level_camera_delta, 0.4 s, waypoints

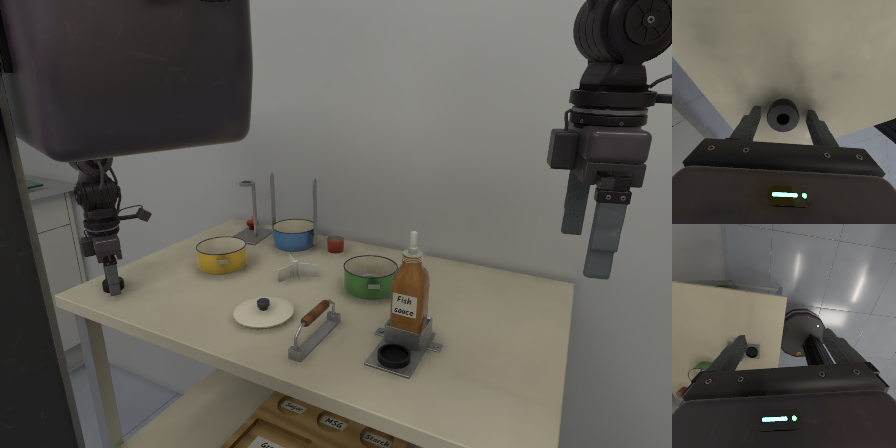R 256 175 445, 0 100 0, -27 0 -96, 110. L -499 464 930, 0 100 0, 52 0 -85, 66. Base. Camera 478, 0 33 94, 100 0 0

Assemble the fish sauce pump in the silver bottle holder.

R500500501500500500500 L501500501500500500472 B500500500
